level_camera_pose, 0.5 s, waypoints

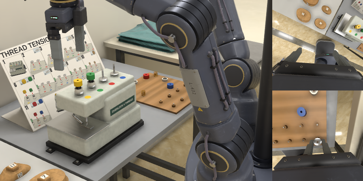R 221 758 1653, 0 100 1, 59 0 81, 29. L -166 378 983, 0 100 0, 28 0 96, 110. Base. Camera 808, -1 43 90, 100 3 0
R555690663500600501559500581029 L459594496500600500528500596110 B500500500

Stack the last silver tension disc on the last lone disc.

R539672651499600500559500581019
